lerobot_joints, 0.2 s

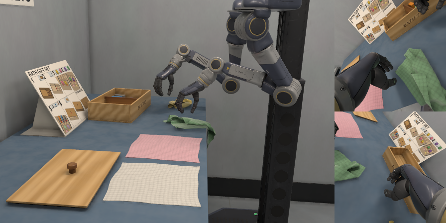R joints 49 11 -43 110 32 -88 -30, 434 -167 112, -3 6 -100, 82 57 1, 27, tips 15 26 125, 21 68 125, 4 68 126, -13 69 122, -27 71 110. L joints 18 -31 -49 125 -39 -66 24, 312 62 88, 4 0 -100, -100 -2 -4, 28, tips 15 -25 125, 21 -68 125, 4 -68 125, -13 -69 122, -27 -71 109. Torso joints 636. Base. Camera 261 1563 475, 9 -96 -26, -100 -10 2
{"right_j1.pos": 48.6, "right_j2.pos": 11.0, "right_j3.pos": -43.4, "right_j4.pos": 109.9, "right_j5.pos": 32.5, "right_j6.pos": -87.6, "right_j7.pos": -29.6, "right_grip.pos": 28, "right_thumb_x.pos": 14.9, "right_thumb_y.pos": 25.6, "right_thumb_z.pos": 124.7, "right_index_x.pos": 21.3, "right_index_y.pos": 68.0, "right_index_z.pos": 125.3, "right_middle_x.pos": 4.1, "right_middle_y.pos": 68.0, "right_middle_z.pos": 125.6, "right_ring_x.pos": -12.6, "right_ring_y.pos": 68.7, "right_ring_z.pos": 121.9, "right_little_x.pos": -27.2, "right_little_y.pos": 70.6, "right_little_z.pos": 109.7, "left_j1.pos": 17.6, "left_j2.pos": -31.3, "left_j3.pos": -48.8, "left_j4.pos": 125.3, "left_j5.pos": -38.8, "left_j6.pos": -65.7, "left_j7.pos": 24.3, "left_grip.pos": 29, "left_thumb_x.pos": 14.8, "left_thumb_y.pos": -25.0, "left_thumb_z.pos": 124.6, "left_index_x.pos": 20.7, "left_index_y.pos": -68.2, "left_index_z.pos": 125.1, "left_middle_x.pos": 3.7, "left_middle_y.pos": -67.9, "left_middle_z.pos": 125.2, "left_ring_x.pos": -12.7, "left_ring_y.pos": -69.0, "left_ring_z.pos": 122.0, "left_little_x.pos": -27.1, "left_little_y.pos": -70.6, "left_little_z.pos": 109.3, "t1.pos": 635.9, "forward.pos": 0.0, "left.pos": 0.0, "turn_left.pos": 0.0}

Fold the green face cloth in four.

{"right_j1.pos": 49.1, "right_j2.pos": 9.8, "right_j3.pos": -43.0, "right_j4.pos": 110.3, "right_j5.pos": 30.9, "right_j6.pos": -86.8, "right_j7.pos": -28.7, "right_grip.pos": 29, "right_thumb_x.pos": 15.0, "right_thumb_y.pos": 25.6, "right_thumb_z.pos": 124.7, "right_index_x.pos": 21.3, "right_index_y.pos": 67.9, "right_index_z.pos": 125.3, "right_middle_x.pos": 4.1, "right_middle_y.pos": 68.0, "right_middle_z.pos": 125.6, "right_ring_x.pos": -12.5, "right_ring_y.pos": 68.8, "right_ring_z.pos": 121.9, "right_little_x.pos": -27.1, "right_little_y.pos": 70.8, "right_little_z.pos": 109.7, "left_j1.pos": 23.0, "left_j2.pos": -29.8, "left_j3.pos": -53.8, "left_j4.pos": 122.7, "left_j5.pos": -43.3, "left_j6.pos": -68.7, "left_j7.pos": 32.8, "left_grip.pos": 29, "left_thumb_x.pos": 14.9, "left_thumb_y.pos": -24.9, "left_thumb_z.pos": 124.5, "left_index_x.pos": 20.7, "left_index_y.pos": -68.3, "left_index_z.pos": 125.1, "left_middle_x.pos": 3.7, "left_middle_y.pos": -67.1, "left_middle_z.pos": 125.2, "left_ring_x.pos": -12.7, "left_ring_y.pos": -69.0, "left_ring_z.pos": 121.9, "left_little_x.pos": -28.0, "left_little_y.pos": -70.3, "left_little_z.pos": 108.9, "t1.pos": 636.0, "forward.pos": 0.0, "left.pos": -0.2, "turn_left.pos": 0.0}
